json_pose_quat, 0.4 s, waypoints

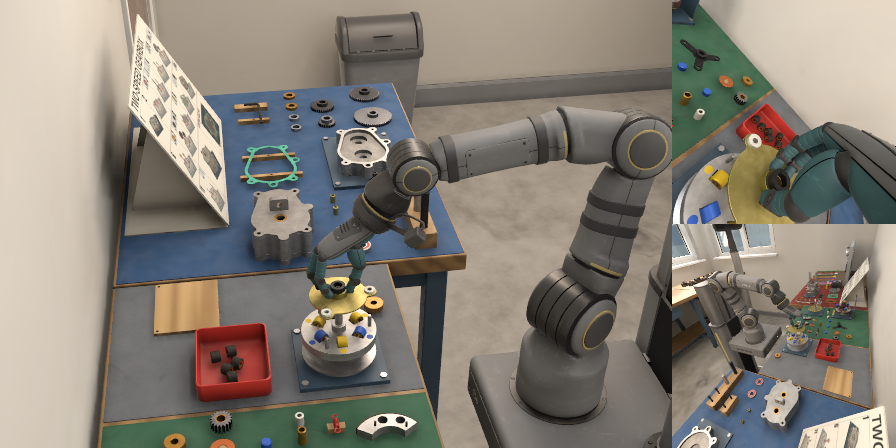R 395 -64 138, 0 -1 -100, 100 -1 0, 19, tips 13 24 104, 21 54 105, 5 56 105. Base. Camera 547 993 979, -12 -82 -56, -99 15 -1
{"arm": {"position": [0.395, -0.064, 0.138], "rotation": [0.001, 0.710, 0.704, -0.003], "gripper": 0.019, "thumb": [0.013, 0.024, 0.104], "index": [0.021, 0.054, 0.105], "middle": [0.005, 0.056, 0.105]}, "base": [0.000, 0.000, 0.000]}

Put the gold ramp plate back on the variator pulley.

{"arm": {"position": [0.395, -0.063, 0.134], "rotation": [0.001, 0.710, 0.704, -0.002], "gripper": 0.004, "thumb": [0.015, 0.039, 0.100], "index": [0.019, 0.046, 0.103], "middle": [0.005, 0.049, 0.102]}}
